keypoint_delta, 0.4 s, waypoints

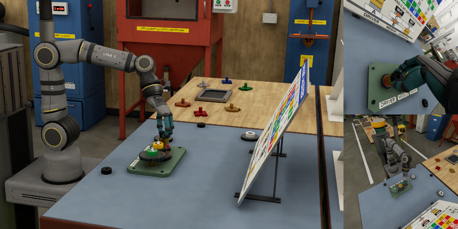R -19 486 1409, -2 100 2, 50 2 -87, 23, tips 13 22 104, 20 58 105, 5 57 105. Base. Camera 558, 0 29 96, 100 -1 0

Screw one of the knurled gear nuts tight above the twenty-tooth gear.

R499500502542501482466499510t500499500i500500500m500500500 B500500500
